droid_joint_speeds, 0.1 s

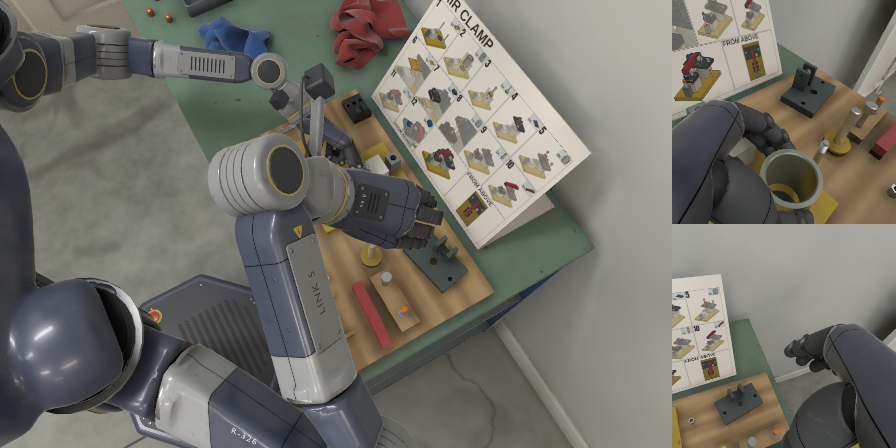R joints 49 94 -52 119 70 -114 108, 444 -187 428, 23 31 -92, 74 -67 -5, 96, tips 15 -12 123, 21 106 124, 4 106 125, -13 107 122, -28 104 102. L joints 49 43 -88 78 96 -47 -6, 470 10 95, -37 -65 -67, -87 49 0, 47, tips 15 -13 124, 24 -74 125, 7 -75 125, -10 -42 56, -22 -42 51. Torso joints 697. Base. Camera 267 -411 1049, 16 33 -93, 88 -48 -2

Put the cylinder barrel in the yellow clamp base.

[0.00, 0.00, 0.00, 0.00, 0.00, 0.00, 0.00, 0.00, 0.000, 0.000, 0.000, 0.000, 0.000, 0.000, 0.000, 0.000, 0.000, 0.000, 0.000, 0.000, 0.000, 0.000, 0.000, -0.03, -0.03, -0.05, -0.03, -0.11, 0.07, 0.00, 0.66, 0.000, 0.000, 0.000, 0.000, 0.000, 0.000, 0.000, 0.000, 0.000, 0.000, 0.000, 0.000, 0.000, 0.000, 0.000, 0.000, 0.000, 0.000, 0.00]
